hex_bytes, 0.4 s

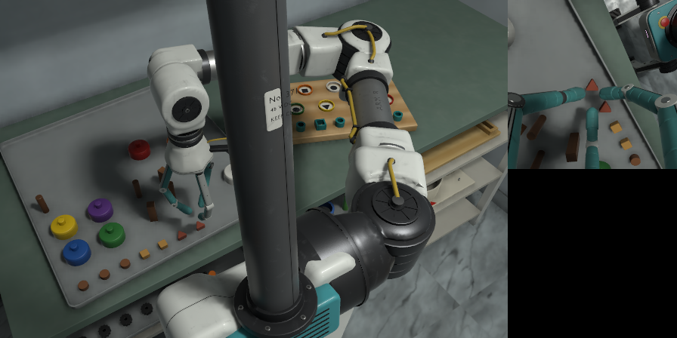R -117 768 590, 0 100 0, -43 0 -90, 20, tips 0 -17 200, 14 8 200, -14 8 200. Base. Camera 836, 0 74 67, 100 0 0

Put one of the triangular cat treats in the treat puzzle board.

8067FA8697FA80781CE34800800800800800800800800800800800800
